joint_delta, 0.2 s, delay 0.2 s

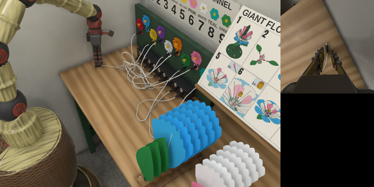R joints -32 8 37 85 3 52 -127, 495 301 49, -6 1 -100, 40 92 -1, 24. Torso joints 67. Camera 179 -831 919, 32 63 -71, 88 -48 -4

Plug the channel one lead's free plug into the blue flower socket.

R499499502502500495501500
